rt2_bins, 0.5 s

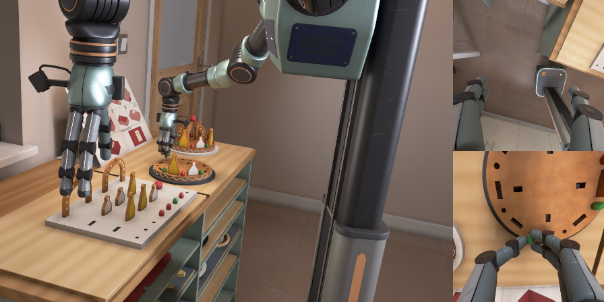R 397 -629 72, 0 0 -100, 28 96 0, 5, tips 0 -11 144, 12 10 146, -12 11 146. L 387 344 344, 0 0 -100, 0 -100 0, 126, tips 0 75 145, 12 -74 147, -12 -74 147. Base. Camera 207 964 573, -2 -96 -29, -100 -1 10

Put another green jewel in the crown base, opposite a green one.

0 128 128 118 129 126 128 255 128 128 128 128 128 128 128 128 128 128 128 128 128 128 128 0 128 128 128 128 128 128 128 128 128 128 128 128
